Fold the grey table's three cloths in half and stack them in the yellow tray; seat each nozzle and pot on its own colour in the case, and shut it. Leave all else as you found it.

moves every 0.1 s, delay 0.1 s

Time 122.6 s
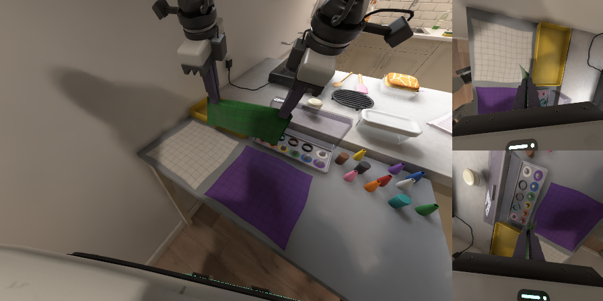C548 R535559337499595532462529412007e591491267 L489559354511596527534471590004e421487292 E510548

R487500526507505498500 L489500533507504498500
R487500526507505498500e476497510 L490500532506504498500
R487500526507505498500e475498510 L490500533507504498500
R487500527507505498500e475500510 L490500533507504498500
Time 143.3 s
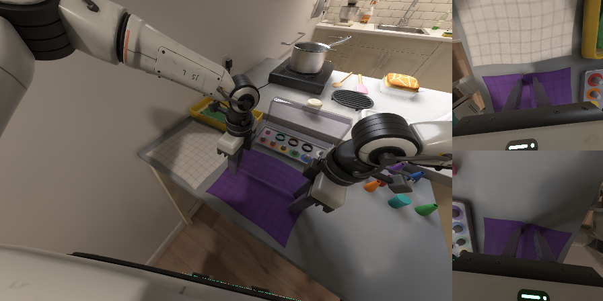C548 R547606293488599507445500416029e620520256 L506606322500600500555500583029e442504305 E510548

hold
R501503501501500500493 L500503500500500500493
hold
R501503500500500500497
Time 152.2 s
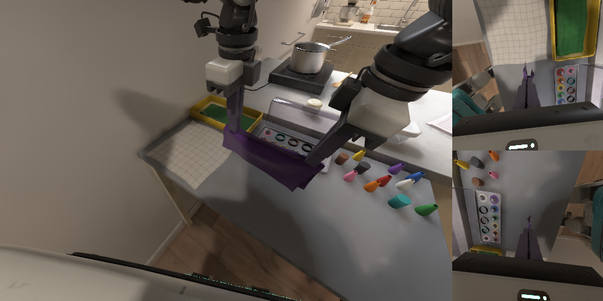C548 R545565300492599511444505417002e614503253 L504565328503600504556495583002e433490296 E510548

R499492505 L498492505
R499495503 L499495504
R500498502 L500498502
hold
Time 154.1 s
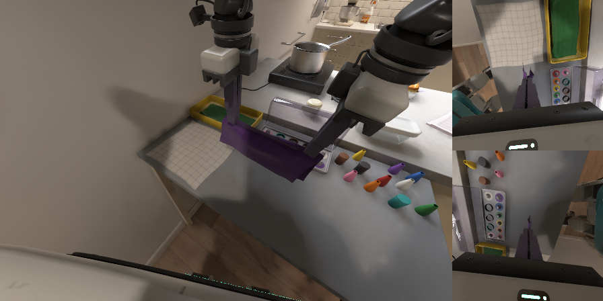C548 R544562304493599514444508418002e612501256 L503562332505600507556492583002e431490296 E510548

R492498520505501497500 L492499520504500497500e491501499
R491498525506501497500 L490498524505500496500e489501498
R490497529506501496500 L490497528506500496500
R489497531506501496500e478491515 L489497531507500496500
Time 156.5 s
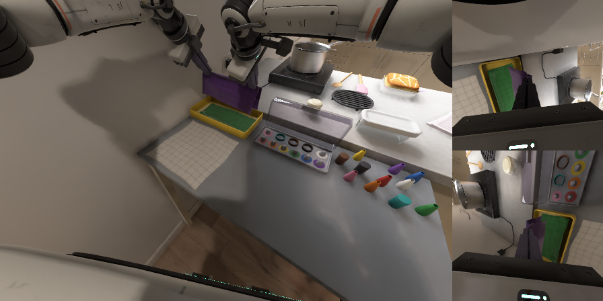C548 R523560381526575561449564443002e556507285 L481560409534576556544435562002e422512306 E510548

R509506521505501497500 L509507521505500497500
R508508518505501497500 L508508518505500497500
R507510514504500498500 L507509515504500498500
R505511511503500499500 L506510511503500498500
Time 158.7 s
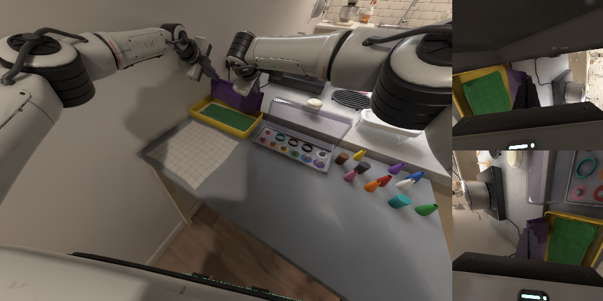C548 R528573394530567568452572450002e552517288 L487573421538568563540426555002e430525310 E510548

R498513497 L498513497
R498513496499501501500 L497513496498500500500
R496511495498500501500 L496512494498500501500
R495511493498499502500 L495511493498500502500
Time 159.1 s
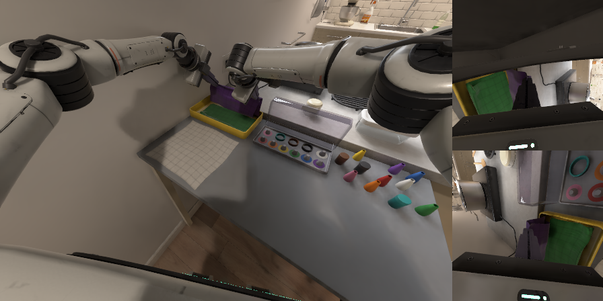C548 R527579392530568566451571449002e553519289 L486579419538570561540428557002e428526310 E510548

R494511491497500502500 L494511492497500502500
R494510491497500502500 L494511491497500502500
R493511491497499502500e501497499 L494511491497500502500
R494511490497499502500 L494510490497500502500
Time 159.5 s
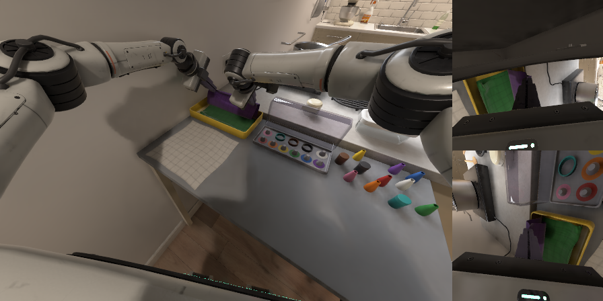C548 R525584388527572564449567446002e554519289 L483583416536573558542432560002e425526310 E510548

R494510490497499502500 L494510490497500502500
R494510491497500502500 L494510491497500502500
R494510491496500502500 L494510491496500502500
R494510491496499502500 L493510491496500502500
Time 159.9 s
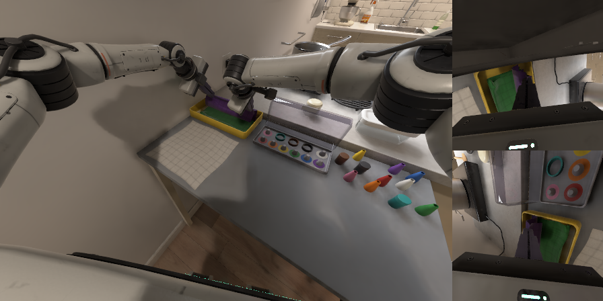C548 R522588384525576560448563442002e554519289 L481588411533577555544436563002e423525309 E510548

R494510491497499502500 L493510490496500502500
R493510490497499503500 L494510490497500503500
R493510490496499503500 L494509490497500503500
R494509490496500502500 L493509490496500503500
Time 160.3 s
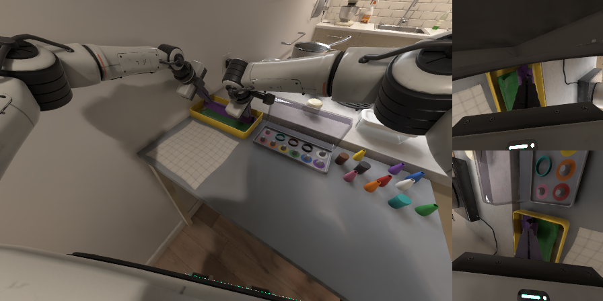C548 R519592380521580557447558438002e556520289 L478592407531581551546441566002e421525309 E510548

R493509490496500502500 L493510490496500502500
R492510490496499502500 L493510490496500502500
R493510490497499503500 L493509490496500503500e499496499
R495508491497499503500 L495508491496500503500
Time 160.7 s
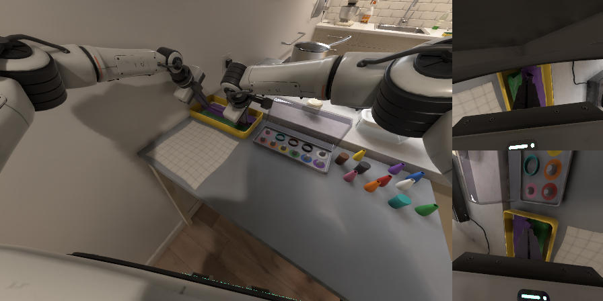C548 R516596375518583553445553435002e557521289 L475596403528585546548447569002e419524308 E510548

R496507492497499502500 L496507492497500502500
R496505495 L496505494498500501500
R497503497499500501500 L497503497
R499502498
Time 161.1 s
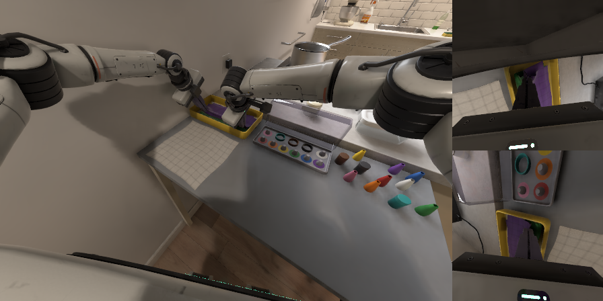C548 R514599373515585551445550433002e557522289 L473599400526586543549450571002e418524308 E510548

R500501499499500500500
R500500500
hold
hold
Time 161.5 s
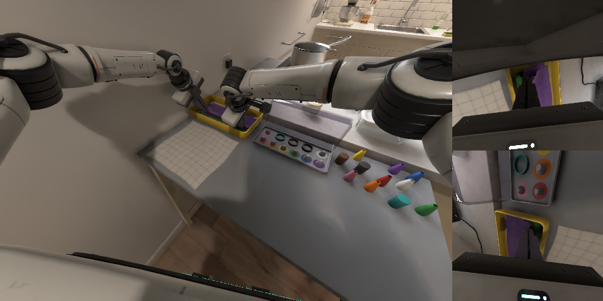C548 R514599373515585550445549433002e557522290 L473599400526586543549450571002e418524308 E510548

hold
R500500500500500500518 L500500500500500500518
hold
hold
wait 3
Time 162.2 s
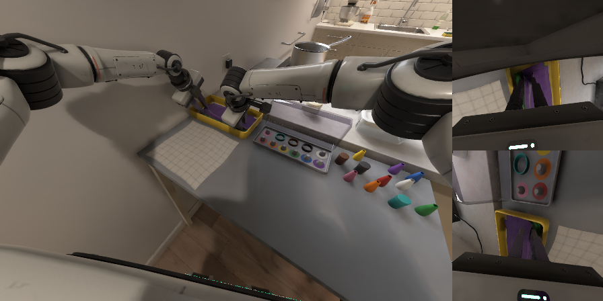C548 R514599373515585550445549433020e557522290 L473599400526586543549450571020e418524308 E510548

hold
hold
hold
R500499499 L500499499
R499497498 L499497498
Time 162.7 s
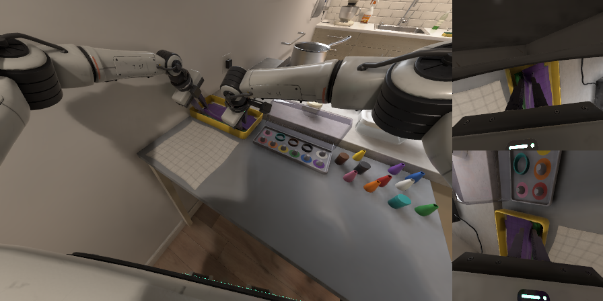C548 R514599373515585550445549433020e557522289 L473599400526586543549450571020e418524308 E510548

R498493497 L497493497
R497490496 L497491495
R497488494 L497488494500500501500
R496486493 L496486493
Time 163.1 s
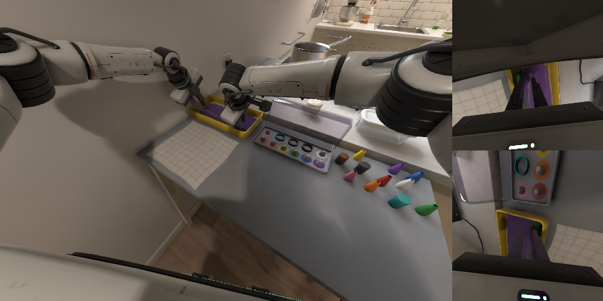C548 R513596371515585550445549433020e558519289 L472596398526586543549450571020e416521307 E510548

R495483491500500501500 L495483491499500501500
R494480490499500501500 L494481490498500501500
R494477488498499501500 L495478488497500501500
R495476486497499502500 L494476486497500502500
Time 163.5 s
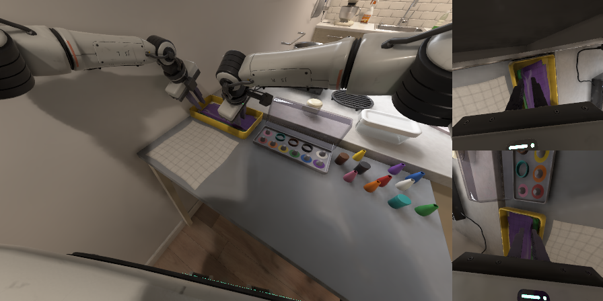C548 R511588367514586549444548432020e559513287 L470588395524587542550452572020e412516304 E510548

R495477486497500502500 L494476486497499502500
R495480488497500501500 L495480488497500502500
R496486491498499501500 L496486492
R498491495 L498491495499500501500
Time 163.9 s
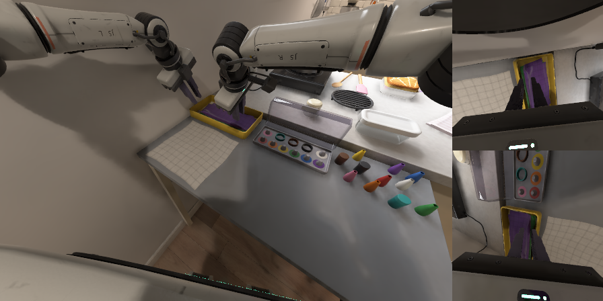C548 R509578362512588546444544430020e561509286 L468578389522590539551456574020e410511302 E510548

R499496498
hold
L500501500
hold
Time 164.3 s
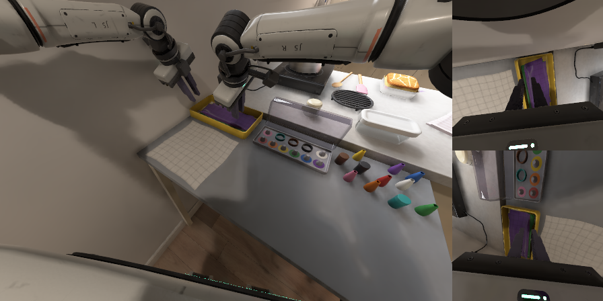C548 R509577361511588546444544430020e561508285 L467577388521590538551457574020e410510301 E510548

R501500500
R503500500500501500500 L503500501 B500500502
R505500500 L506500501500501500500e506497501 B500500507
R506500499500501500500 L507500501 B500500511
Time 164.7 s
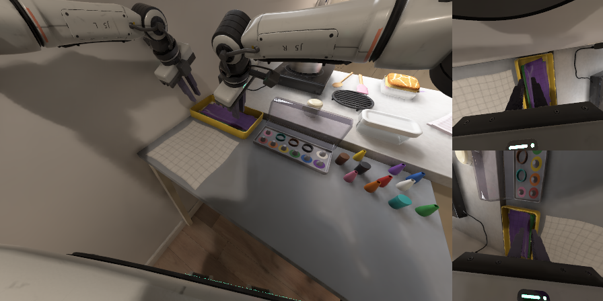C548 R510577361511588546443544430020e562508285 L469577388521590538552457574020e411509302 E510548

R507500499500501500500 L507499501500501500500 B500500515
R509500499500502500500 L511500501500502500500 B500500518
R512500499500503500500 L514501502500503500500 B500500520
R515500498499503500500 L517501502500503500500 B500500520
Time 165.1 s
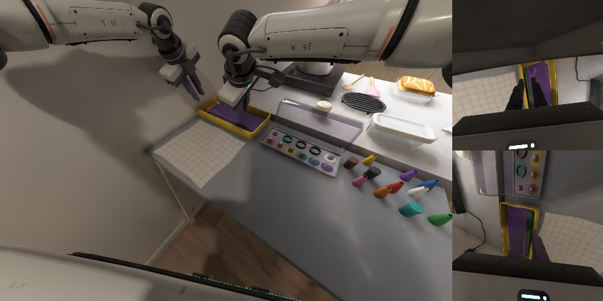C548 R514576360513588545441544432020e565507285 L473577389522590537554457572020e414510303 E510548

R516500498499503500500 L520500502500503500500 B500500518
R517500498500503500500 L521499502500503500500 B500500516
R516501497500503500500 L520500502500503500500 B500500513
R514501497500503500500 L517500501500503500500 B500500509
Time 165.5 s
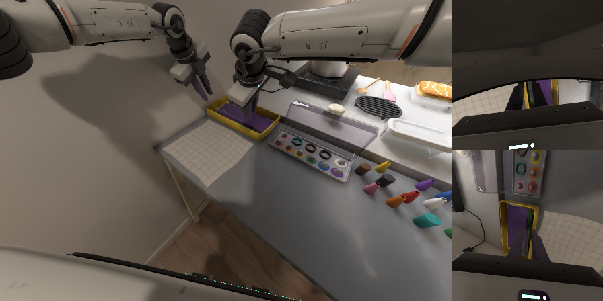C548 R521577359515588544438543434020e570506284 L482577390524590536557457570020e421511305 E510548

R512500498500502500500 L514500501
R511499498500502500500 L513500501500502499500
R508500498500502500500 L510500501
R504500499 L506500500500501500500
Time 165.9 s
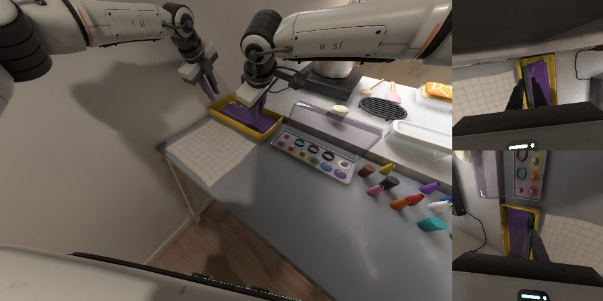C548 R525577358516588544436543436020e573506283 L487577390526590535559457568020e425512307 E510548

R502500500
hold
hold
R498501498499500501500 L498501498499500501500
R496503495498500501507 L496503495498500501507
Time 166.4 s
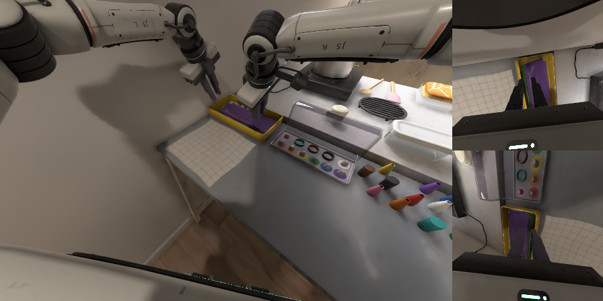C548 R526577358516588544436543436020e574506283 L488577390526590535559457568020e425512307 E510548

R492505491497499502500 L493505491497500502500
R488507487495498504515 L488507487495500504515
R485510482493498506500 L483510482493500506500
R482513478491498507509 L481513479491499507508
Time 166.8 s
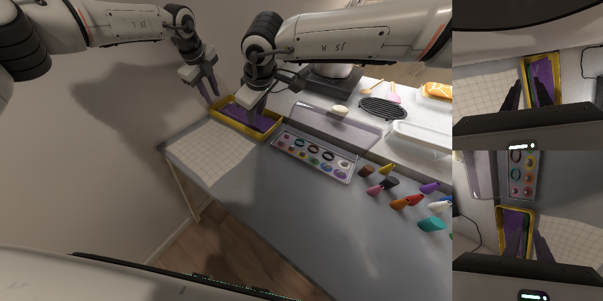C548 R522579354511592539435536433035e574507283 L484579385521593529561464570035e423511306 E510548

R479515476490498507500 L480515476490499507500
R478516475490498507504 L479516475490500507505
R479517476490498507500 L479517477491500507500
R482517478491499506500 L482518479491500506500
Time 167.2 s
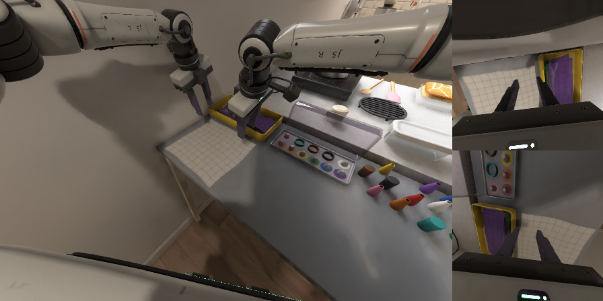C548 R513586343500597525435519427048e575512285 L475586375511598516564480575048e421512306 E510548

R484519481492499505500 L485519483492500506500
R485520483493498505500 L487520485493500505500
R488520487495499504500 L490520488494500504500
R491520489496499503503 L492520491495500503500
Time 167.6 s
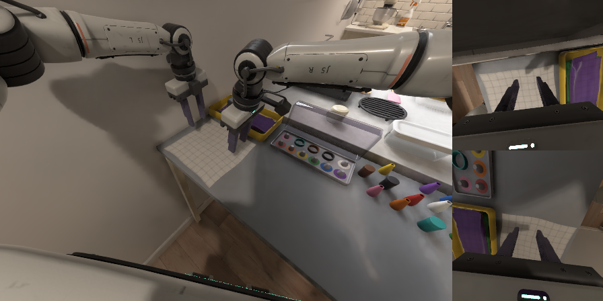C548 R506594335492599514435506424048e574518287 L469594368503600505564494576048e420514306 E510548

R494519492496499502500 L495519493496500502500
R495517495497500502500 L496517495e502503502
R497514497 L498514497499500501500e502502501
R499511498 L499510499
